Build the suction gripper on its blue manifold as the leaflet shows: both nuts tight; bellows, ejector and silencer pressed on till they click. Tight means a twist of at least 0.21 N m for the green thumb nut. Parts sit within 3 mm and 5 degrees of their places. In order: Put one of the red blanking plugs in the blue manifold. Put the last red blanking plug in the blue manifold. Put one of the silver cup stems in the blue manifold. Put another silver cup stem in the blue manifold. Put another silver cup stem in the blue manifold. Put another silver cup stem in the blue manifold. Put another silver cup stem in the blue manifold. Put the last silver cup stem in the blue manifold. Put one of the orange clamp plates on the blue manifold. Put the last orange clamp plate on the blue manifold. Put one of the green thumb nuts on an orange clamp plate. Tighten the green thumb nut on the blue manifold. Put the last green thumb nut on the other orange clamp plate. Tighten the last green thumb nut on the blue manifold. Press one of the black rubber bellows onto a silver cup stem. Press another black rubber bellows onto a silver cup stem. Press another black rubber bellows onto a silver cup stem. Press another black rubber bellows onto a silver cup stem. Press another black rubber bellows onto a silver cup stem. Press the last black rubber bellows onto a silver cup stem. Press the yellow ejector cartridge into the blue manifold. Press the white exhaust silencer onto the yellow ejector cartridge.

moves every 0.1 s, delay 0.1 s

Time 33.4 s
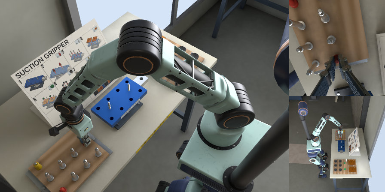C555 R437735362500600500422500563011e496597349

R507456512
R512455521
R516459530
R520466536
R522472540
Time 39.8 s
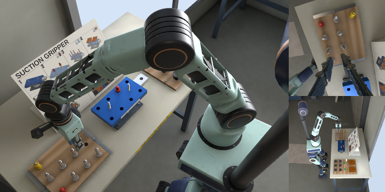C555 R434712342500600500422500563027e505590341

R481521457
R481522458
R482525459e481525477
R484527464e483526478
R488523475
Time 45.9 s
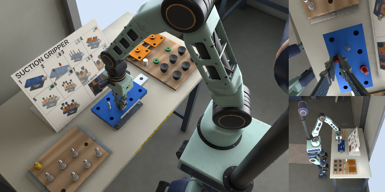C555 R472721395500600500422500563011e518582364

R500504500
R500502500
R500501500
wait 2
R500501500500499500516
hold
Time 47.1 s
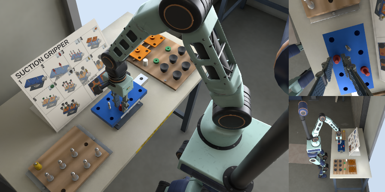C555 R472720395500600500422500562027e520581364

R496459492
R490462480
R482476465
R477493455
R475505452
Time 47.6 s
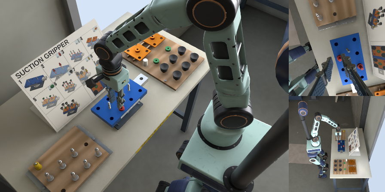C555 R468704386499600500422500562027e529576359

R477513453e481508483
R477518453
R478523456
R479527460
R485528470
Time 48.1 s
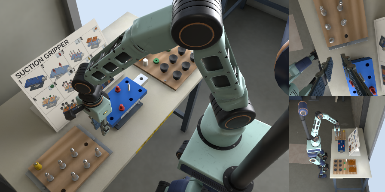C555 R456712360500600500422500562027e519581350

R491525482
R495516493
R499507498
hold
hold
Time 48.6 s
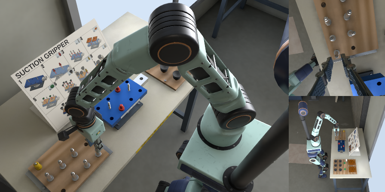C555 R451723351500600500422500562027e510586346

hold
R499506500
R499514499
R499521499
R500523500
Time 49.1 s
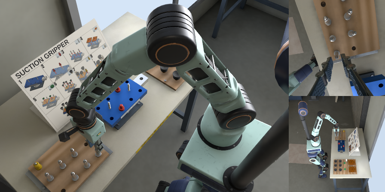C555 R451727351500600500422500562027e506589346

R500518500
R500512500
R500506500
hold
hold
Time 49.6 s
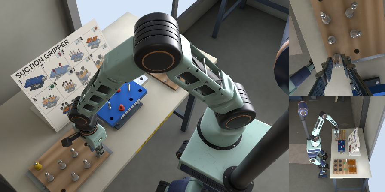C555 R451734351500600500422500562027e502592346

hold
R500500500500500500472
hold
hold
hold
hold
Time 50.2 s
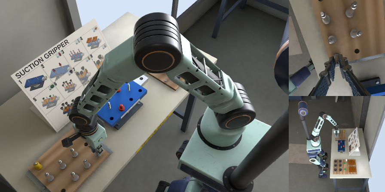C555 R451734351500600500422500562012e502592346

hold
R500496501
R500489501
R500478500
R500465499e522484496
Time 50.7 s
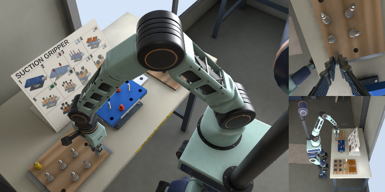C555 R451729351500600500422500562012e506589346

R503458506
R507458518
R510465531
R513471540
R515477544
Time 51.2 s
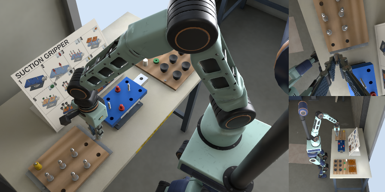C555 R455708363499600500422500562012e521580351

R516482546
R516485548
R516488548
R516491549
R516493550
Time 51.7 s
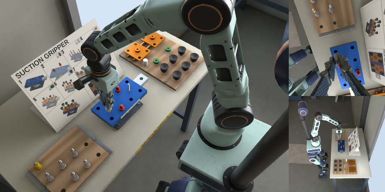C555 R463701387500600499422500562012e527577358

R516495549
R516498550
R516502550e492505514
R516507549
R515514546
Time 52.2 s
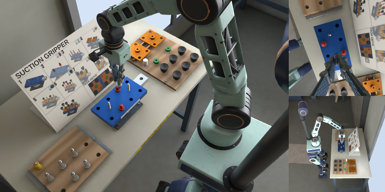C555 R472700417500600499421501562012e525579368

R514522541
R510525530
R505524516
R502516505
R501507501
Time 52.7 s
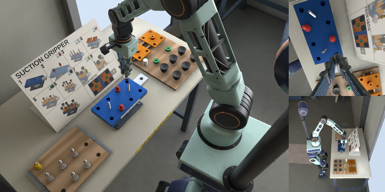C555 R477712430500600499422501562012e518584377

hold
hold
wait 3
R499502499
R499504499
R500506500
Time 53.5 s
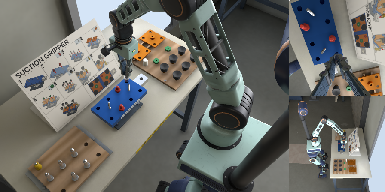C555 R476713430500600500422500562012e517585378

R500506500
R500505500
R500505500
R500505500
R500505500
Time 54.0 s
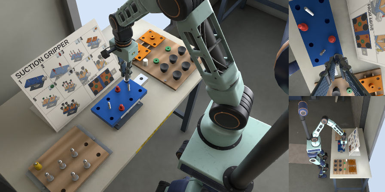C555 R476716430500600500422500562012e516586379

R500505500
R500505500
R500503500
hold
hold
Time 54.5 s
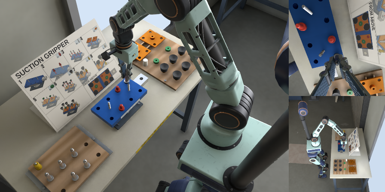C555 R476718430500600500422500562012e515586379

R500502500500500500516
hold
hold
hold
hold
hold
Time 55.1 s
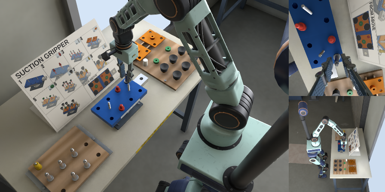C555 R476718430500600500422500562028e515587379

R500494500
R500483500
R500469500
R500457500
R494458490
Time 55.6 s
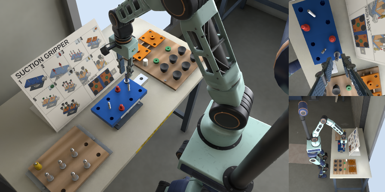C555 R476706430500600500422500562028e521582375

R483472472e509491479
R474488459e500495479
R471499453e496498482
R472504454e493501485
R472507455
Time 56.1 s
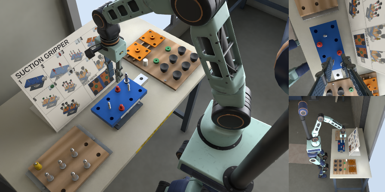C555 R464699409500600500422500562028e523579365

R471509454
R471510454
R472511455
R472512456
R472513455
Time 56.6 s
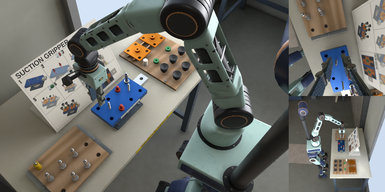C555 R450704387500600500422500562028e517581359

R472514455e480511482
R472516456e479514481
R473518457e479516482
R474520459
R476522460
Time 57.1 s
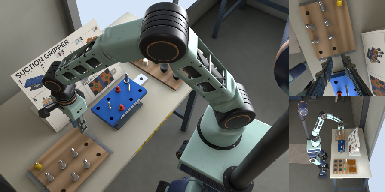C555 R434714360501600500422500562028e504591347

R481522468
R487520481
R494514491
R498506497
hold
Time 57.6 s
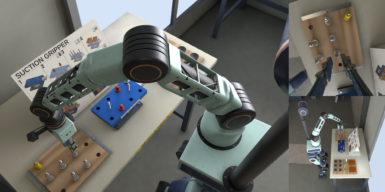C555 R428723350500600500422500562028e497597343

hold
R500507501
R500515500
R500521500
R500523500
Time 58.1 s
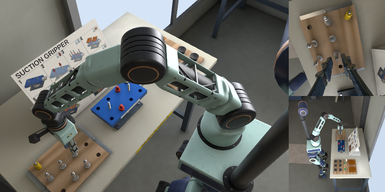C555 R428727350500600500422500562028e496598343

R500518500
R500512500
hold
R500502500
hold
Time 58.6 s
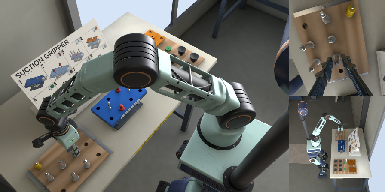C555 R428734350500600500422500562028e492603344

hold
R500500500500501500472
hold
R500500500500500500500
hold
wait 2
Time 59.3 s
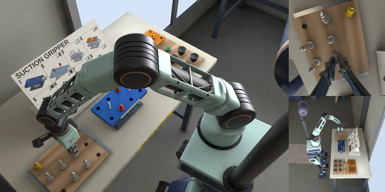C555 R428734350500600500422500562012e492603343

R500495500
R500488500
R502476501
R504464503e517481499
R510459511e523477502
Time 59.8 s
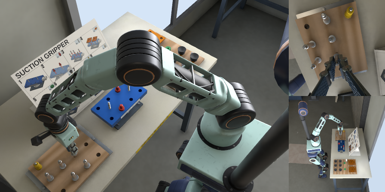C555 R428727350500600500422500563012e497597344

R520462521
R529469530
R533474535
R535480536
R536485537
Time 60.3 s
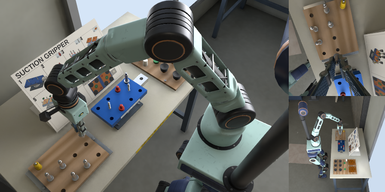C555 R442708365499600500422499563012e513584351

R536488538
R537490539
R537492539
R537494539
R537497539
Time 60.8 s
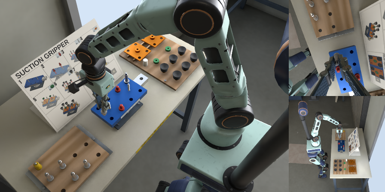C555 R461702386499600499422500563012e527577359

R538499540
R537502540
R537505539e506499508
R536510538
R533515535
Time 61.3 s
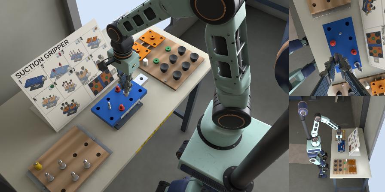C555 R482703408500600499422500562012e532576365

R527519528
R515520517
R506515507
R502507502
R500501500
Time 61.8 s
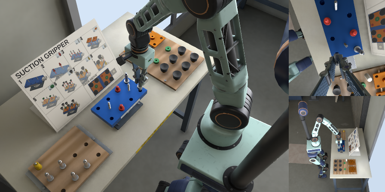C555 R491712419500600500422500563012e528578370

hold
hold
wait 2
R500502500
R500504499
R500505499
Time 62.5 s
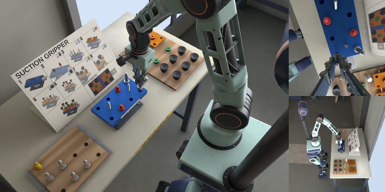C555 R491713419500600500422500563012e528578371

R500505500
R500505501
R500505500
R500505500
R500505500
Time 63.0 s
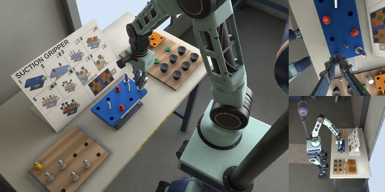C555 R491716418500600500422500562012e526579372

R500505500
R500505500
hold
R500500500
hold
hold
